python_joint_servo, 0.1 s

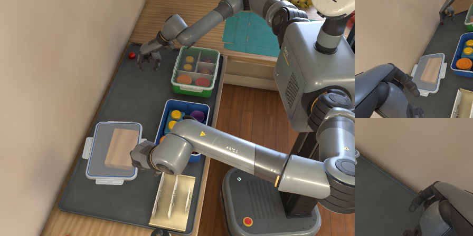R joints 20 76 -33 118 45 -58 64, 582 -318 101, 3 13 -99, 98 -20 0, 19, tips 16 21 123, 26 71 125, 6 43 75, -13 40 67. L joints 103 92 -96 108 122 -51 -23, 580 268 265, 0 1 -100, -64 77 0, 10, tips 17 -28 123, 25 -65 125, 6 -44 75, -13 -40 67. Torso joints 623. Camera 549 785 1126, -5 -63 -78, -100 7 0
right.servo_j([0.354, 1.335, -0.567, 2.055, 0.778, -1.017, 1.121])
right.gripper.move(0.019)
right.move_thumb(0.016, 0.021, 0.123)
right.move_index(0.026, 0.071, 0.125)
right.move_middle(0.006, 0.043, 0.075)
right.move_ring(-0.013, 0.040, 0.067)
left.servo_j([1.792, 1.603, -1.673, 1.877, 2.138, -0.887, -0.394])
left.gripper.move(0.010)
left.move_thumb(0.017, -0.028, 0.123)
left.move_index(0.025, -0.065, 0.125)
left.move_middle(0.006, -0.044, 0.075)
left.move_ring(-0.013, -0.040, 0.067)
torso.move(0.623)

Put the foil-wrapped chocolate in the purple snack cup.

right.servo_j([0.359, 1.368, -0.550, 1.912, 0.866, -0.932, 1.057])
right.gripper.move(0.022)
right.move_thumb(0.017, 0.019, 0.123)
right.move_index(0.026, 0.073, 0.125)
left.move_thumb(0.017, -0.027, 0.124)
left.move_ring(-0.013, -0.040, 0.066)
